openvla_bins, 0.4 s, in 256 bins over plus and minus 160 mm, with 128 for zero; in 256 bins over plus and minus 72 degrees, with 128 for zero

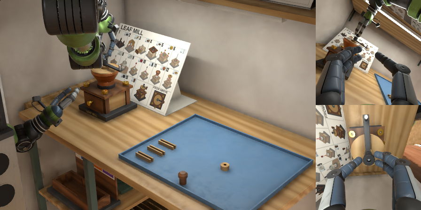R -204 -198 1886, 0 92 39, -67 29 -69, 27, tips 0 -23 145, 12 21 146, -12 23 146. L -299 -44 1716, 55 -67 50, 58 -12 -80, 30, tips 0 24 145, 12 -23 146, -12 -23 146. Base. Camera 880, -3 -90 -44

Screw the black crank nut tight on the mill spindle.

128 125 126 128 127 126 65 128 127 128 128 129 129 128 129 129 128 128 128 128 128 128 60 128 128 128 128 128 128 128 128 128 128 128 128
